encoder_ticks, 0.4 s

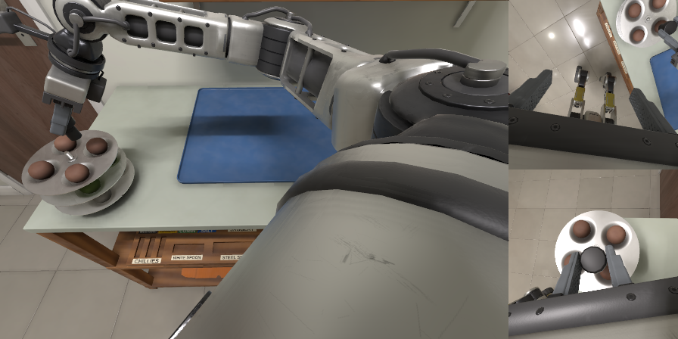R joints 76 37 -68 88 -96 63 -9, 572 -83 213, 36 53 -77, 83 -56 0, 34. L joints 141 16 -122 68 -41 98 -138, 461 108 434, 0 0 -100, 0 -100 0, 110. Torso joints 395. Base. Head -51 52. Camera 87 -58 481, 39 -48 -79, -78 -63 0
2909,2472,1276,3051,956,2769,1944,34,3652,2228,664,2826,1583,3161,477,110,395,0,0,2048,1468,2640

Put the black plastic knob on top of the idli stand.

2910,2371,1289,2883,1053,2807,1695,24,3652,2228,665,2826,1584,3161,477,110,395,0,0,2048,1466,2639
